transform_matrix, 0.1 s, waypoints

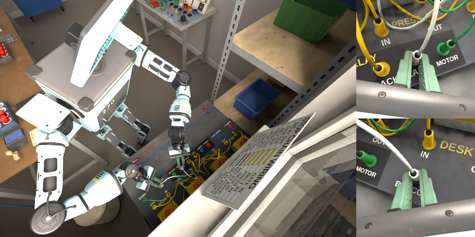R 486 -242 46, 64 9 -76, 13 -99 0, 13. L 547 -102 49, 38 -51 -77, -80 -59 0, 12. Base. Camera 646 -311 983, -23 44 -87, 90 44 -1
right matrix: 0.756 0.128 0.642 0.486 0.095 -0.992 0.087 -0.242 0.648 -0.005 -0.762 0.046; gripper: 0.013
left matrix: 0.461 -0.804 0.376 0.547 -0.619 -0.595 -0.513 -0.102 0.636 0.004 -0.771 0.049; gripper: 0.012
base: 0.000 0.000 0.000

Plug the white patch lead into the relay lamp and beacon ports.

right matrix: 0.760 0.130 0.637 0.486 0.103 -0.992 0.079 -0.242 0.642 0.006 -0.767 0.046; gripper: 0.024
left matrix: 0.457 -0.804 0.381 0.547 -0.615 -0.595 -0.517 -0.102 0.642 0.002 -0.766 0.052; gripper: 0.024
base: 0.000 0.000 0.001
